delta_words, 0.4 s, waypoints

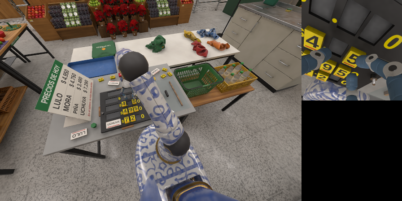R -139 609 433, 12 92 -38, 97 -2 25, 37, tips 0 -41 146, 14 8 147, -19 11 147. Base. Camera 670, 0 84 55, 100 0 0

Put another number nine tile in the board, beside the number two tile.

R left 12 up 17 away 25 tipaway 2 ccw 21 tipleft 1 close 1t500500500i501500500
